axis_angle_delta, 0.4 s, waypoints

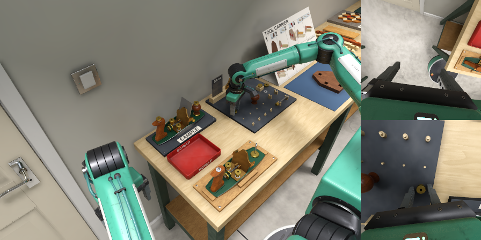R 646 -177 31, 0 0 -100, -19 98 0, 36. L 464 528 260, 0 0 -100, 0 -100 0, 110. Base. Camera 90 627 894, 56 -46 -69, -69 -72 -9

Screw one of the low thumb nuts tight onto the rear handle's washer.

right position: -0.1 0.0 0.0; rotation: 0.50 -0.87 0.02 0.5; gripper: 0.0
left position: 0.0 0.0 0.0; rotation: 0.53 -0.85 -0.01 0.1
base: 0.0 0.0 0.0
